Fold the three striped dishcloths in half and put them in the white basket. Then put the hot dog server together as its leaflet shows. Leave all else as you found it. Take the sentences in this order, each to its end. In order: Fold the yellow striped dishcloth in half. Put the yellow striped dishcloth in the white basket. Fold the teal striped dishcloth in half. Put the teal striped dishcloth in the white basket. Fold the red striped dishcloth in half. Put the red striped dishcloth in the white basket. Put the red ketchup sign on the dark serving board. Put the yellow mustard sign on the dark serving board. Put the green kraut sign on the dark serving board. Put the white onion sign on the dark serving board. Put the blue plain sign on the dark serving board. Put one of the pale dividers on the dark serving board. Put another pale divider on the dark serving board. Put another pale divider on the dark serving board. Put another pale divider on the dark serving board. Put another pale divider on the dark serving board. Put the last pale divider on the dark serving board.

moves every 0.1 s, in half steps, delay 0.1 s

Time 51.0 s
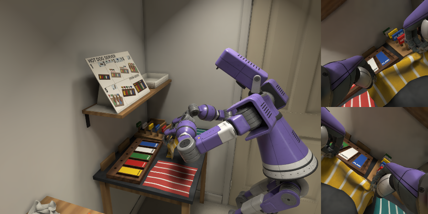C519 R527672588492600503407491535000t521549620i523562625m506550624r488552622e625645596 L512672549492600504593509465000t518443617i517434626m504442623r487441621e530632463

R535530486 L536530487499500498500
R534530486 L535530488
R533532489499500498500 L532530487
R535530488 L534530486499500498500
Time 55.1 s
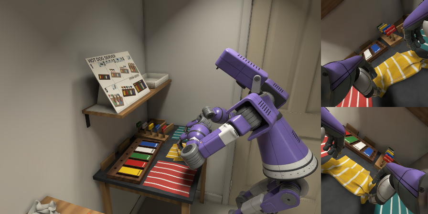C519 R551672579497600501406496535032t515523624i521570625m504570625r487570621e640649599 L536672540497600501594503465031t515476624i521430625m504430625r487430622e533636461

R500490500 L500490500
hold
hold
hold
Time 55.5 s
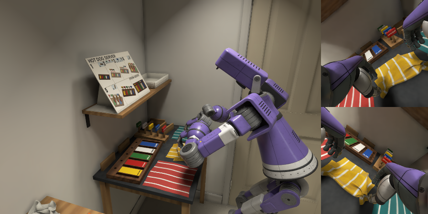C519 R551670579497600501406497535032t515523624i521570625m504570625r487570621e640649599 L536670540497600501594503465031t515476624i521430625m504430625r487430622e533636461

R493502504 L491502505500502500500
R486506508499502498500 L481504510500504500500
R479510511500506496500 L470510516499506498500
R474514514500508496500 L465514519499510498500
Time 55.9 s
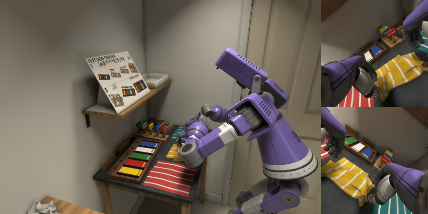C519 R549671580498600501407498536032t515523624i521570625m504570625r487570621e639649599 L534671542497600501593503463031t515476624i521430625m504430625r487430622e533636461

R471518513499510498500 L461518521499514498500
R474522514499510498500 L462520523499514498500
R474524514499512498500 L463524520499516498500e494488497
R474526514500512500500 L463526520499518498500
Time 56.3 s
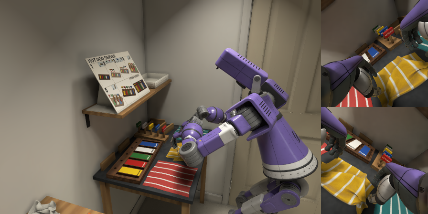C519 R542676584501600500410500544032t515523624i521570625m504570625r487570621e633649596 L525676547499600500588501452031t515476624i521430625m504430625r487430622e532634461

R474530512500514500500 L462528518500518500500
R477534512500516500500 L467532518502520499500
R481536510500516500500 L470536516502522499500
R484538509500514500500 L474538512500520500500
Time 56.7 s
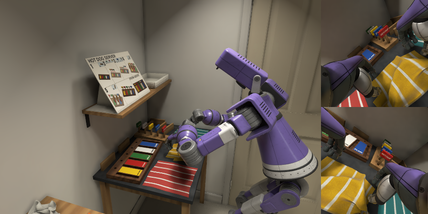C519 R537683586501600500416501554032t515523624i521570625m504570625r487570621e629651592 L517682551500600500580500440031t515476624i521430625m504430625r487430622e531633460

R491538505501510502500e496504488 L485538506501512502500
R496534502 L495534503
R500526500 L501524502
R502518499 L502518499
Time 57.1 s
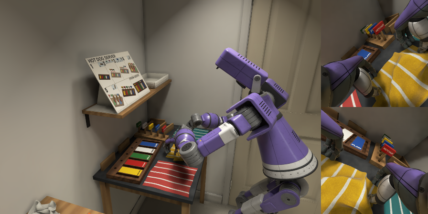C519 R536690587500600500418500558032t515523624i521570625m504570625r487570621e629652590 L515690552499600500576501435031t515476624i521430625m504430625r487430622e533635460

R500508500 L500510500
hold
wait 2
R500502500 L500500500
R500506500 L500504500
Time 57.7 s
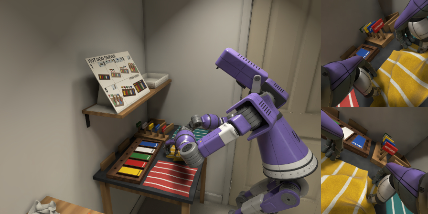C519 R536691587500600500418500557032t515524624i521570625m504570625r487570621e629652590 L515691552499600500576501436031t515476624i521430625m504430625r487430622e533635460

R500508500 L500508500
R500508500 L500508500
R502510499 L500510500
hold
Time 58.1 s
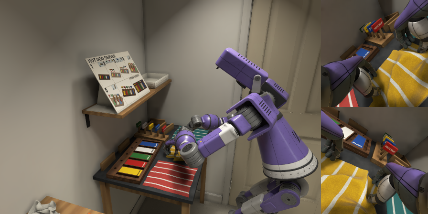C519 R536692587500600500418500557032t515523624i521570625m504570625r487570621e629652590 L515692552499600500576501436031t515476624i521430625m504430625r487430622e533636460

hold
R500508500
Lt501497500m500501500r500504500
Rt501500501 L499508498t501493499i499503500m500502500r500505500
Rm500499500 Lt501491498
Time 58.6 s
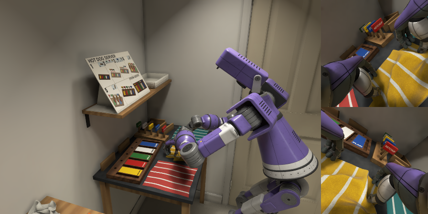C519 R536692587500600500418500557031t515524624i521570625m504570625r487570621e629652590 L515692552499600500577500436030t515476624i521430625m504431625r487433622e533636460

Lt501492499i500503500m500502500r500502500
Rt501499500 L500506500t501496500r500502500
Lr500502500
Lt500501500m500502500r500502500
L500506500499500498500t500502500r500502500
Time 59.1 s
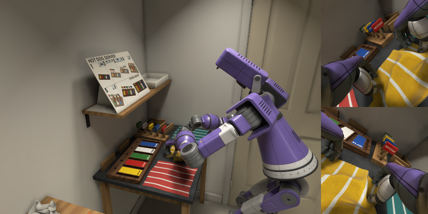C519 R536692587500600500418500557031t514524624i521570625m504569625r487570621e629652590 L515692552499600500576501436021t515469623i521433625m504432625r487436622e533636460

Rt502499500
Lt500502501m500501500
R500510500499500498500 Li500499500
Rm500501500
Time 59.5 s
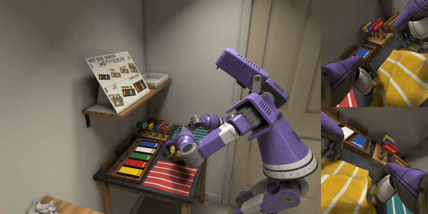C519 R536692587500600500418500557031t515524624i521570625m504569625r487570621e629652590 L515692552499600500577501436022t515470624i521434625m504433625r487438621e533636460

R500508500498500496500t502500501
R500508500497500495500 Lr500501500
hold
hold
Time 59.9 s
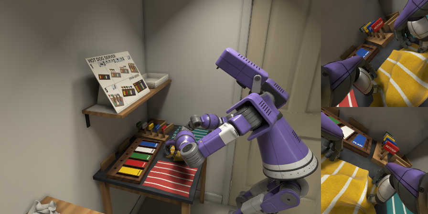C519 R535692587503600498418503557031t515523625i521570625m504569625r487570621e628652590 L515692552499600500577501436022t515470624i521433625m504433625r487438621e533636460

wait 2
Lt500502500
Rt502500500
hold
Rm501502501
Ri501501501
hold
R502510499t500506499i500496500m500496500r500495500 Lt500493499i500504500m500503500
Rt500506500i500495500m499495500 Lt502480494i500512497m500507498
Ri500494500m499495500r500495500 L504508498t504468486i499519494m500511496
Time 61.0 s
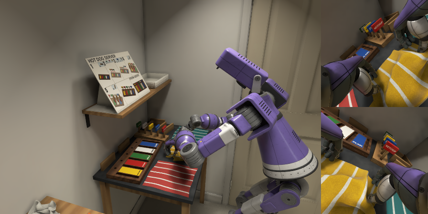C519 R535692587502600499418503557030t516524625i521569626m505569625r488569622e628652590 L515692552499600500577501436021t515470623i521434625m504433625r487439621e533636460

R504510498t500505500i500494500m500495500r500495500 L504508498t504470485i499518493m500513496r500501500
Rt500506500i500499500m500495500r500495500 L502508499t502482490i499513494r500503500
Ri500499499m500495500r500495500 Li499515494m500506498r500503500
R504510498t500505500m500495500r500495500 L501508497t503485492i499516494m501507498r500503500
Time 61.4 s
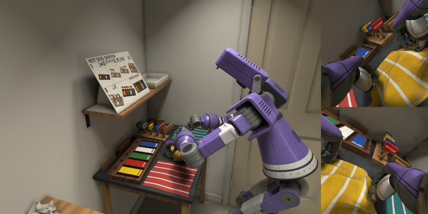C519 R535691587502600499418502557019t515531625i521568626m504562625r488561622e628652590 L515692552499600500576501436000t516448616i520443623m504443622r487440622e533636460

Rt500506500m500495500r500495500 Lt503484492r500503500
R502510499t500507500m500494500r500495500 Lt503483491i501518493m501508498r500503500
Rt500508499i500499500m500494500r500495500 L498510496t503482490i501519492r500503500
Rt500502499m500494500r500495500 Lm500509497
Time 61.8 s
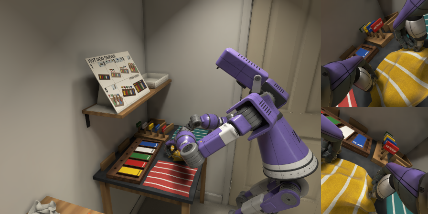C519 R536691586503600498418503557012t515535626i521567625m504555626r487555622e628652589 L515692552499600500577501436000t517448617i523443624m504444623r487444622e533636460

Rm500494500r500495500 Lt503481489i496518492m500509496r500502500
Rm500494499r500495500 Lm500509496r500502500
R501508502t502518494i500492498m500496497r500502500 Lt503480489i497518492
Rt504533486i499484495m501493495 Lt504480488i500519491m501509496
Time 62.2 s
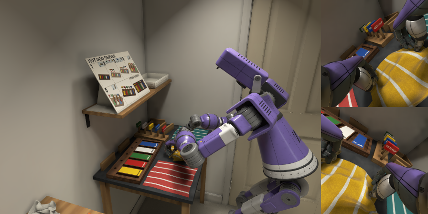C519 R535691587503600498418503557009t514534625i521566625m504550626r487549622e628652589 L515692552499600501576501436000t515448618i520444624m503445623r487447622e533636460

R501508502t506540478i499479492m501490493 L499508498i500520491r500501500
R501508502t504531482 Lt505479488
hold
R501508502i500483493m503490495
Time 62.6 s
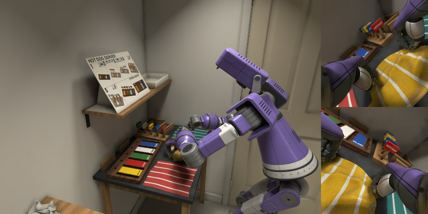C519 R536692587503600498418503557000t517548621i520560624m502549624r487553622e628652589 L515692552499600501576501436000t515448618i518443625m503445624r487448622e533636460

R501510502 Lm502510496
Rt503529482r500499500 Li502522490
Rt503529482
Lt504478487r500501500
R500510500
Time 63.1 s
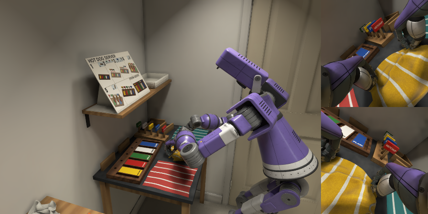C519 R536692587503600499418503557000t518549621i522561624m502548624r487552622e628652589 L515692551499600500577501436000t516448619i520443625m504445624r487448622e533636460

Rm503491495 Lm500511495
Li499522490
Lt504478486
hold
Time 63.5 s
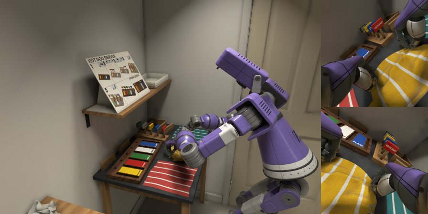C519 R536692587502600499418503557000t518550621i522561624m502547624r487552622e628652589 L515692551499600500577501436000t515448619i521444625m503445624r487449622e533636460

L503508501r500501500
Lt505477486
hold
Li499522489m502511495
L501510502
R500508500
hold
Li497521490
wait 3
R500502500 L502504499
R500496500499498498500 L502496499499498498500
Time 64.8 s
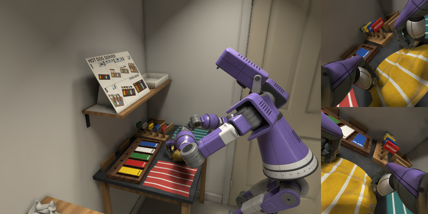C519 R536692587503600499418503557000t518550621i522561624m502547624r487552622e628652589 L515692552499600500577501436000t516448619i523445625m503446624r487450622e533636460

R498486501500496500500 L502486499499496498500
R499476503501496502500 L502476499500496500500
R499472503501496502500 L503472496500494500500
R499470503501496502500i498481493 L503470496500494500500
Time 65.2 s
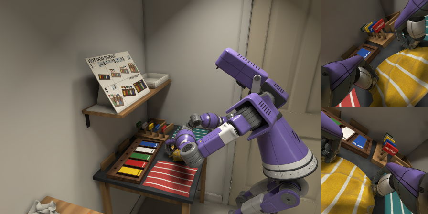C519 R536689587503600499417503555000t518551621i522561624m503546623r487552622e628651590 L515689551500600500578500437000t516448619i523445625m503446625r487450622e533635460

R499470503501494502500 L503470496499494498500
R499470503 L504470498499494498500
R499474503500496500500i498480492r500499500 L504474498500494500500
R498478501500496500500 L502478499500496500500
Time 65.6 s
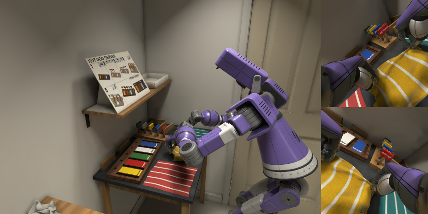C519 R535682588501600499415501552000t518552620i522562625m503544622r487552622e628649593 L516682551500600500581500442000t516448619i523445625m503446625r487450622e532633460

R498484501 L501484497
R499490503501498502500 L502490499500498500500
Rt503526484i498479492m500498500
L500498500
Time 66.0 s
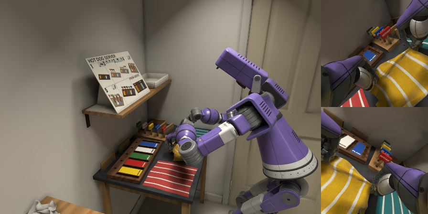C519 R535679588501600500414501550000t517553620i521562625m505539619r487551622e627648594 L517679550500600500582500443000t516448619i523445625m503446625r487450622e531633460

Rm500498499
R499500498t504526483i500478491
hold
R500500500
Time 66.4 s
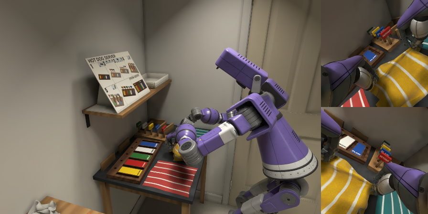C519 R535679588501600500414501550000t517553620i522563625m505539620r487551622e627648593 L516678550500600500582500443000t516448619i523445625m503446625r487450622e531633460

Rr500499500
hold
hold
hold
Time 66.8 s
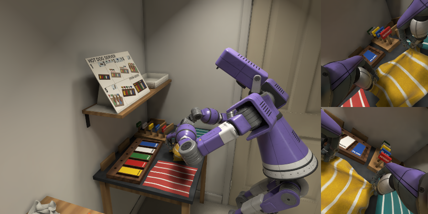C519 R535679588501600500414501550000t517556619i524562625m505540620r487550622e627648594 L516678550500600500582500443000t516448619i523445625m503446625r487450622e531633460

Rt503522485
hold
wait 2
R498490501500498500500 L499492498500498500500
R496480500 L498480496500496500500
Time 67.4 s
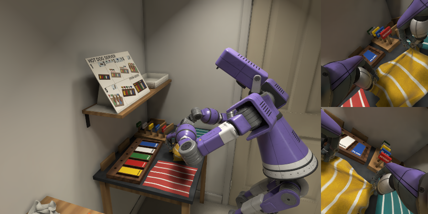C519 R535678588501600500413501550000t517557619i524562625m505540620r487550622e627648594 L516678550500600500583500444000t516448619i523445625m503446625r487450622e531632460

R494468501501496502500 L496468497501494502500
R493462499501492502500 L495462496501492502500
R490456503502492504500 L494456494501492502500e488480502
R488454502502492504500e485478515 L493454495501492502500
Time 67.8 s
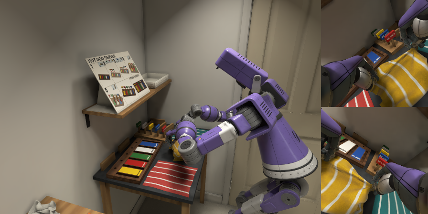C519 R533670588499600501411499546000t517557619i524561625m505540620r487550622e625645595 L515670549499600501585501448000t516448619i523445625m503446625r487450622e530630460

R486450503501492502500 L494452497501492502500
R486452503499494503500 L492454498501492502500
R486452503500494504500 L491452496502494504500r500501500
R484454504502494504500 L489456497502494504500
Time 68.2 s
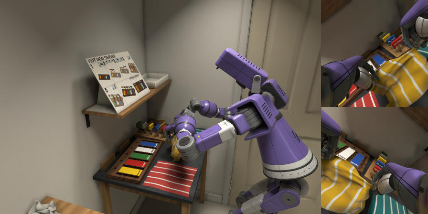C519 R530659589497600501409496541000t517557619i524561625m505540620r487550622e621640598 L514660548497600502588503453000t516448619i523445625m503446625r487450622e528626461

R480454506502494504500 L484454500502494504500
R479456507502494504500 L483456502499496503500
R477456508 L480454504499496503500
R477456508501496502500 L478456505502496504500
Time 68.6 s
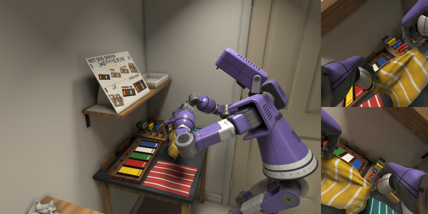C519 R525650590494600502407494537000t517557619i524561625m505540620r487550622e616635598 L510650549495600502590506456000t516448619i523445625m503445625r487451622e526623464

R478454510502496504500 L476456506502494504500
R480456509500496504500 L478456505t504477485e491476512
R480456509500498504500 L480454504502496504500e491474512
R481456508502500504500 L482456505e492478511
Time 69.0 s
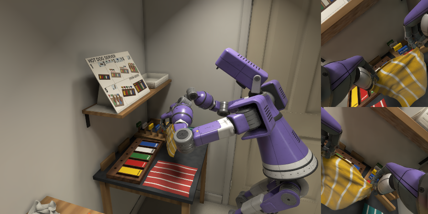C519 R521641592492600502406492534000t517557619i524561625m505540620r487550622e613630599 L506641550493600503591508459000t516448619i523445625m503445625r487451622e525619466

R485460506 L482460505501498502500
R487464505 L485466506501498502500
R491476505501500502500 L490476503
R493484504 L494484501499498503500
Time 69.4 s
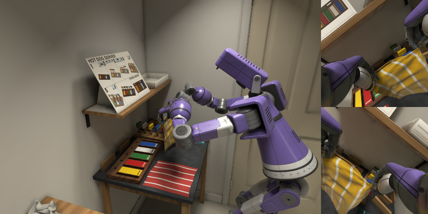C519 R518632593491600503407490534000t517557619i524561625m505540620r487550622e608624598 L502633551491600504591510460000t516448619i523445625m503445625r487451622e523615469

R496492502 L496492502
L498498501
hold
hold
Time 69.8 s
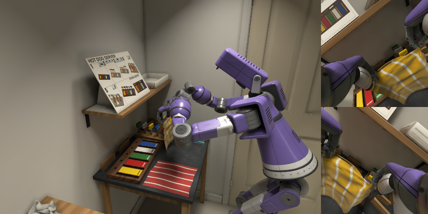C519 R517631593490599503407490534000t517557619i524561625m505540620r487550622e608623598 L502631551490599504591510461000t516448619i523445625m503445625r487451622e523614470

hold
hold
R500500500
hold
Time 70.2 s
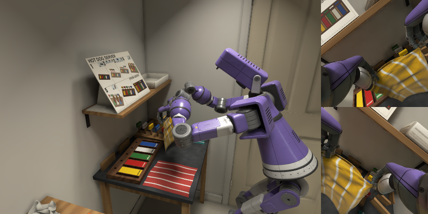C519 R517631593490599504407490534000t517557619i524561625m505540620r487550622e608624598 L502631551490599504591510461000t516448619i523445625m503445625r487451622e523614470

hold
hold
hold
hold
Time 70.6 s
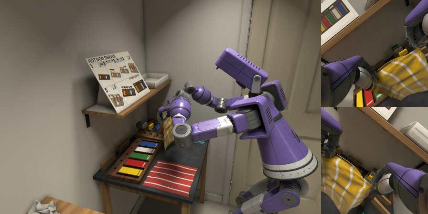C519 R517631593490599504407490534000t517557619i524561625m505540620r487550622e608624598 L502632551490599504591510461000t516448619i523445625m503445625r487451622e523614470

hold
hold
hold
hold
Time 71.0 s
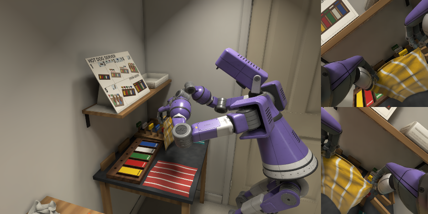C519 R517631593490599504407490534000t517557619i524561625m505540620r487550622e608624598 L502632551490599504591510461000t516448619i523445625m503445625r487451622e523614470

hold
hold
hold
hold
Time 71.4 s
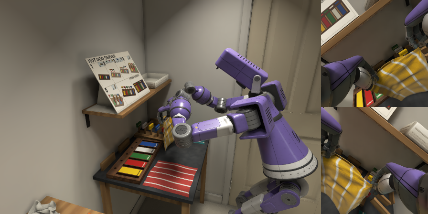C519 R517631593490599504407490534000t517557619i524561625m505540620r487550622e608624598 L502632551490599504591510461000t516448619i523445625m503445625r487451622e523614470

hold
hold
hold
hold
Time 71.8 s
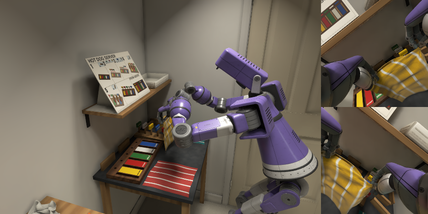C519 R517631593490599504407490534000t517557619i524561625m505540620r487550622e608624598 L502632551490599504591510461000t516448619i523445625m503445625r487451622e523614470

hold
hold
hold
hold
